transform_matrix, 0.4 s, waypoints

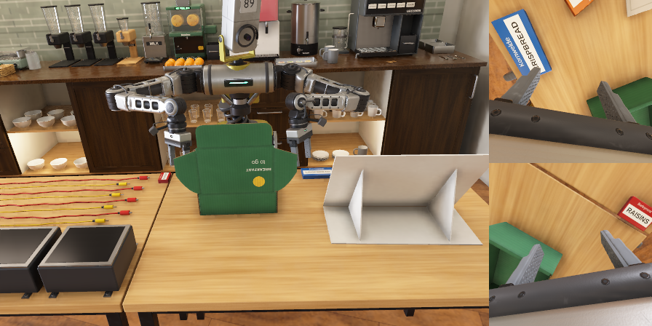R 420 -218 107, 21 -1 -98, -74 -66 -15, 88. L 403 228 104, 16 11 -98, 83 -56 8, 88. Base. Camera 1588 48 702, -89 -2 -46, -1 100 -4
right matrix: 0.640 -0.739 0.211 0.420 -0.754 -0.657 -0.015 -0.218 0.150 -0.150 -0.977 0.107; gripper: 0.088
left matrix: 0.538 0.827 0.163 0.403 0.824 -0.557 0.107 0.228 0.179 0.077 -0.981 0.104; gripper: 0.088
base: 0.000 0.000 0.000

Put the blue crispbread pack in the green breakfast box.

right matrix: 0.060 -0.997 0.045 0.355 -0.998 -0.060 -0.011 -0.284 0.014 -0.045 -0.999 0.098
left matrix: 0.026 1.000 0.005 0.346 0.989 -0.027 0.147 0.289 0.147 0.001 -0.989 0.096
